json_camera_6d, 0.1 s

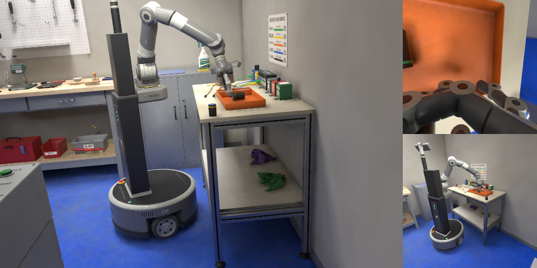R 150 -216 1798, 26 96 0, 0 -1 -100, 16, tips 0 -17 167, 30 -53 61, 0 22 178, -30 -54 60. Base. Camera 1274, -8 -95 -30
{"arm": {"position": [0.150, -0.216, 1.798], "rotation": [0.965, -0.263, 0.003, 0.002, -0.005, -1.000], "gripper": 0.016, "thumb": [0.000, -0.017, 0.167], "index": [0.030, -0.053, 0.061], "middle": [0.000, 0.022, 0.178], "ring": [-0.030, -0.054, 0.060]}, "base": [0.000, 0.000, 0.000]}

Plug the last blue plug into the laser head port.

{"arm": {"position": [0.149, -0.212, 1.799], "rotation": [0.965, -0.263, 0.002, 0.001, -0.005, -1.000], "gripper": 0.017, "thumb": [0.000, -0.017, 0.167], "index": [0.030, -0.052, 0.061], "middle": [0.000, 0.023, 0.178], "ring": [-0.030, -0.053, 0.060]}, "base": [0.000, 0.000, 0.000]}
